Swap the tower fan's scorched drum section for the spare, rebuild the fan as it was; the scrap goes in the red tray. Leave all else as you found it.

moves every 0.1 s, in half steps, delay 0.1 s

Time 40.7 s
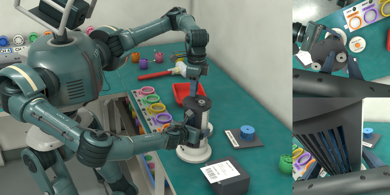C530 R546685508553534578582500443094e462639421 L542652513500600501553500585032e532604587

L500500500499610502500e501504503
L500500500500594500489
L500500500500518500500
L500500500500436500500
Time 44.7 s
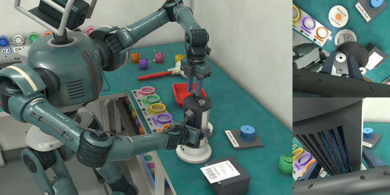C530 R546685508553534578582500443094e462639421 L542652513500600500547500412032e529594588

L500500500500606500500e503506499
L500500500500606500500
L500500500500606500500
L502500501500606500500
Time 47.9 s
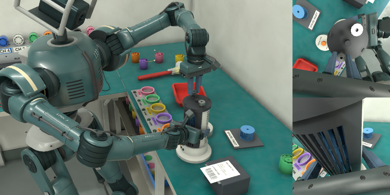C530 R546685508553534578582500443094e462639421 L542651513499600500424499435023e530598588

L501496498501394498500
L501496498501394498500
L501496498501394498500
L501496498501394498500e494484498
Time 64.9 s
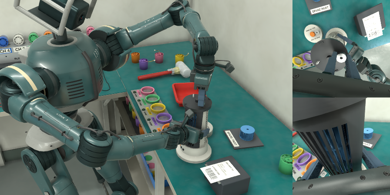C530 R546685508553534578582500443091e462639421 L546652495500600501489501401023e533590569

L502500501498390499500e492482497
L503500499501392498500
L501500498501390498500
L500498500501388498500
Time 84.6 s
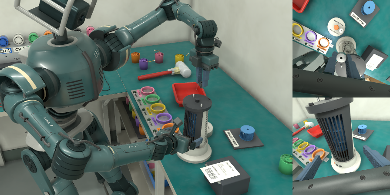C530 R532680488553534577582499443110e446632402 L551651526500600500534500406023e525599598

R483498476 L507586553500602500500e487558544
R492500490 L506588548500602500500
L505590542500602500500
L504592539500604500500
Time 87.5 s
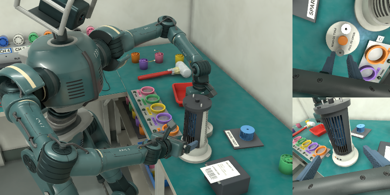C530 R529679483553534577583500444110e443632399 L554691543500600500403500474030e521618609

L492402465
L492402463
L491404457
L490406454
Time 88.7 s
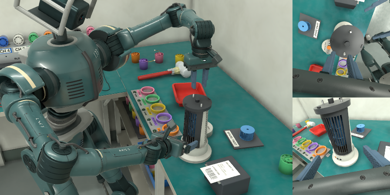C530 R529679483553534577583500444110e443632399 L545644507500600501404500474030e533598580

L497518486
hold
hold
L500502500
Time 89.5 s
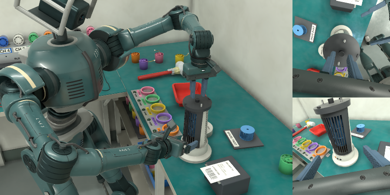C530 R529679483553534577583500444110e443632399 L544651504500600500404500474030e534600579

L500520500
L500516500
L500510500
hold
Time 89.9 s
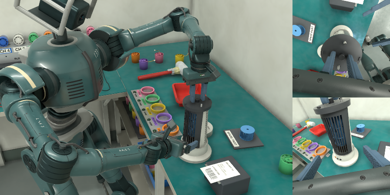C530 R529679483553534577583500444110e443632399 L544655504500600500404500474030e535601579

hold
L500500500500500500494
hold
L500500500500500500494
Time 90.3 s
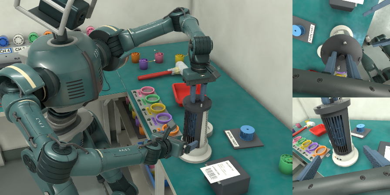C530 R529679483553534577583500444110e443632399 L544655504500600500404500474024e535601579

hold
L500500500500500500494
hold
L500500500500500500494
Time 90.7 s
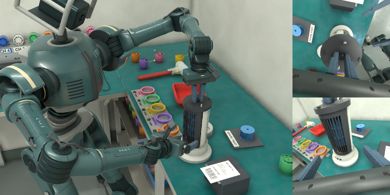C530 R529679483553534577583500444110e443632399 L544655504500600500404500474015e535601579

hold
L500496500500500500494
L500484500
L500472500
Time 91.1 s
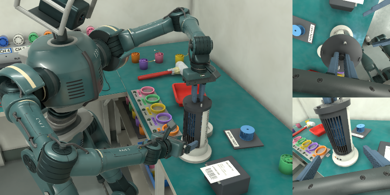C530 R529679483553534577583500444110e443632399 L544654504500600500404500474015e535601579

L500466500
L499464502
L496466512e492486512
L495466528e487488525
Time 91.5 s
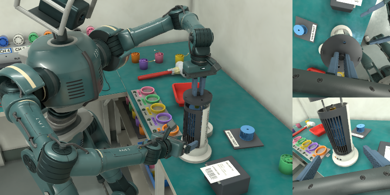C530 R529679483553534577583500444110e443632399 L544646505500600500404500474015e533598580

L492472558e481500552
L490482585
L492502599
L497520603
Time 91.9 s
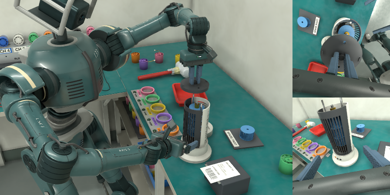C530 R529679483553534577583500444110e443632399 L542643522501600500404501474015e528602595

L501536598
L502548592
L504562586
L506570579499500502500
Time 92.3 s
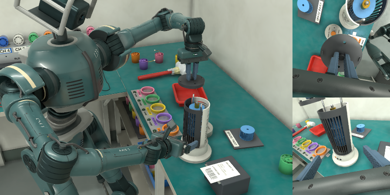C530 R529679483553534577583500444110e443632399 L543653542501600500404501474015e518614612

L507578571
L507584563
L507588556
L508590552
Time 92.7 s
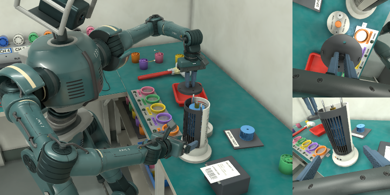C530 R529679483553534577583500444110e443632399 L545671556500600499404500474015e507622622

L508594545
L507598536e478514511
L505600528e489510505
L504596522
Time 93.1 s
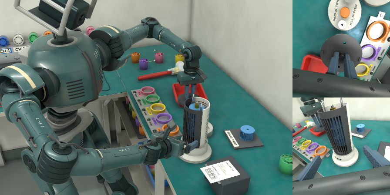C530 R529679483553534577583500444110e443632399 L547693565500600499404500473015e502625625

L503584514501502498500
L502570508
L501548503500500500500
L499530502
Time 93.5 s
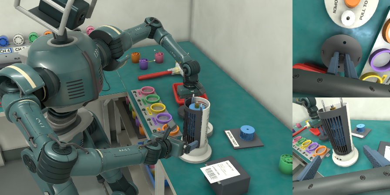C530 R529679483553534577583500444110e443632399 L547709567500600500403500474015e505624622

L500518500
L500514500
L500510500
hold
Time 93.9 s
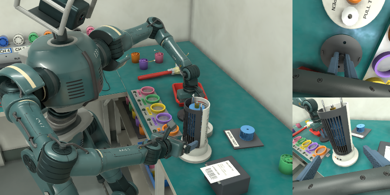C530 R529679483553534577583500444110e443632399 L547712567500600500403500474015e507624622

hold
L500502500500500500513
hold
hold
hold
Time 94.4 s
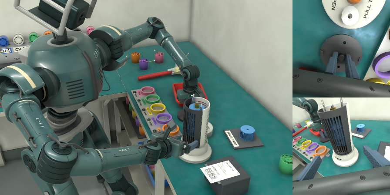C530 R529679483553534577583500444110e443632399 L547713567500600500403500474028e507624621

L500488500
L500468500
L498448492500500500494
L498432479
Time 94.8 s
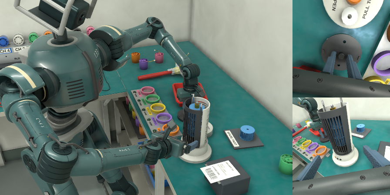C530 R529679483553534577583500444110e443632399 L547708567500600500403500474028e505624623

L496420468500500500494
L491410457500500500496
L489406449
L490406444
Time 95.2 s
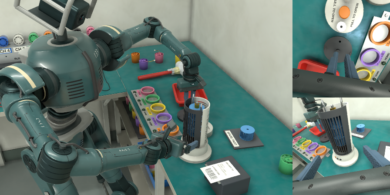C530 R529679483553534577583500444110e443632399 L546690559501600499403501474018e506623622

L489408442
L488410436
L486414432
L486416429
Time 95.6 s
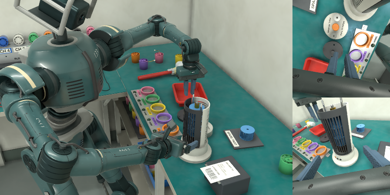C530 R529679483553534577583500444110e443632399 L543669546501600500403501474018e515618615

L486422425
L485428417
R500500500 L483440413
L483450405
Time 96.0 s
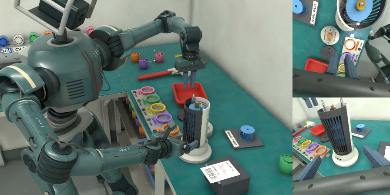C530 R529679483553534577583500444110e443632399 L539653529501600500403500474018e527609600

L481468401e539454412
L479490400e533462411
L481508414e525476422
L488522440
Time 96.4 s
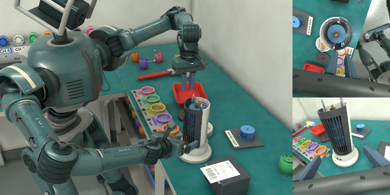C530 R529679483553534577583500444110e443632399 L534648507500600500403500474018e534601581

L496520468
L499510487
hold
hold
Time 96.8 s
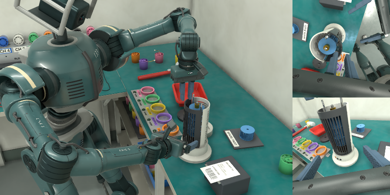C530 R529679483553534577583500444110e443632399 L533651501500600500403500474018e535601577

L499516502
L499532502500498500500
L500536500
L500532500
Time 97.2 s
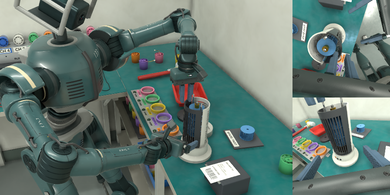C530 R529679483553534577583500444110e443632399 L533655501500600500404500474018e536603577

L500526500
L500524500
L500514500
hold
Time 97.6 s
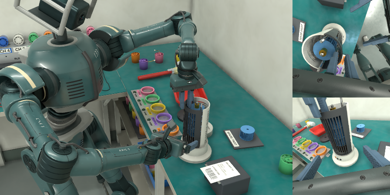C530 R529679483553534577583500444110e443632399 L533661501500600500404500473018e536605577

hold
L500500500500500500494
hold
L500500500500500500494
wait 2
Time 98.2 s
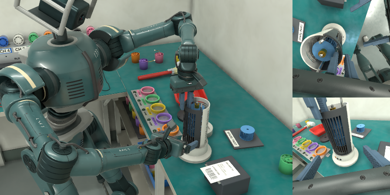C530 R529679483553534577583500444110e443632399 L533661501500600500404500473012e536605577

L500500500500500500496
hold
L500500500500500500497
hold
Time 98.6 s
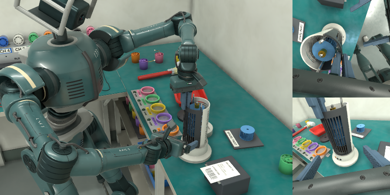C530 R529679483553534577583500444110e443632399 L533661501500600500404500473004e536605577

hold
L500498500
L500488500
L500476500498500499504
L492474497
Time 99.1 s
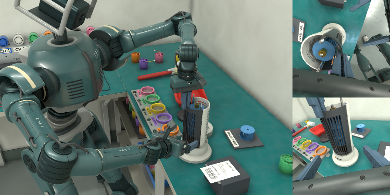C530 R529679483553534577583500444110e443632399 L533659501500600500404500473003e536604577

L482478495500500500500
L465484491
L451490486
L449490486
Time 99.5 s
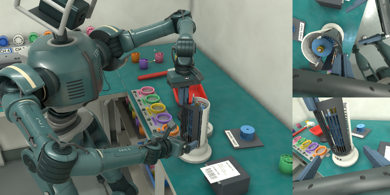C530 R529679483553534577583500444110e443632399 L527655500500600499404500473004e536602575

L451486493
L449476514e493478507
L448464540
L456454567
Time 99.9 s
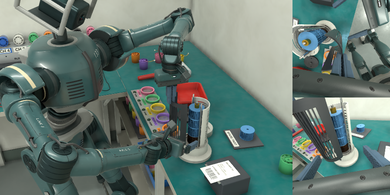C530 R529679483553534578583500444110e443632399 L516651501500600499404500474004e535598576

L471452584
L503460594
L535474594
L561488588501500503500
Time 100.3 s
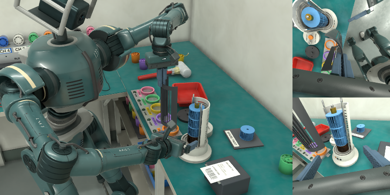C530 R529679483553534578583500444110e443632399 L513642519501600499404500473004e528602595

L579500579
L590510570
L596516561
L601520555
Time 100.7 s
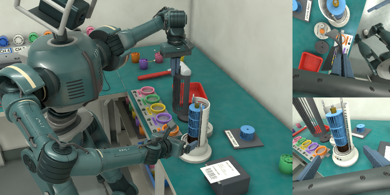C530 R529679483553534577583500444110e443632399 L530642535499600499404499473004e521611608

L601524550
L602528546e493504507
L604530543
L606530539
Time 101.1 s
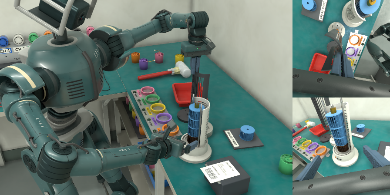C530 R529679483553534577583500444110e443632399 L552647545499600499404499473004e519613610

L604534536
L607536535
L605536534
L605538531
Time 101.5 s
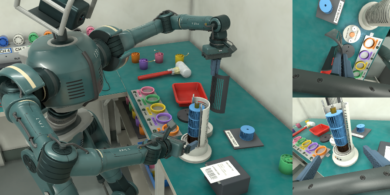C530 R529679483553534577583500444110e443632399 L574654552499600498404499473004e524613605

L604540528
L606544527
L601546526
L591544524504500498500
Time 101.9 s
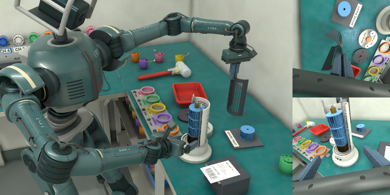C530 R529679483553534577583500444110e443632399 L597662557499600498404499473004e532613592

L574542517
L546536510
L520528506
L507522505
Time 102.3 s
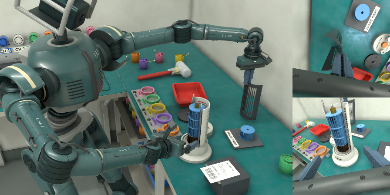C530 R529679483553534577583500444110e443632399 L610671560500600499404499473004e537616580

L502520501
L500512500
hold
hold
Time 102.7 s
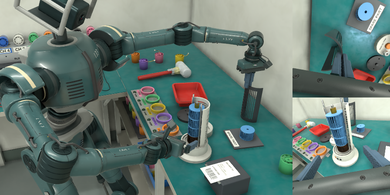C530 R529679483553534577583500444110e443632399 L610673560500600500404500473004e537617580

L500504500500500500514
hold
hold
hold
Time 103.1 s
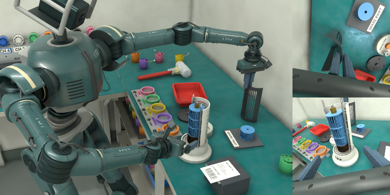C530 R529679483553534577583500444110e443632399 L610674560500600500404500473017e537617580

L500496500
L500480500
L498464499
L493460493
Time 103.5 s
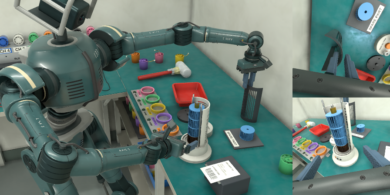C530 R529679483553534577583500444110e443632399 L610671560500600500404500473018e537616580

L483464483
L461468461
L442470443
L431470431e484482533
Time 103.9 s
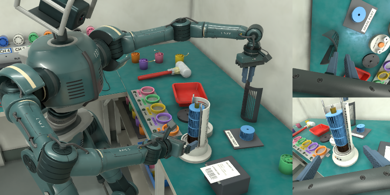C530 R529679483553534577583500444110e443632399 L604663554500600500404500473018e534613587

L425470426499500502500
L423470425
L425472426
L424474423
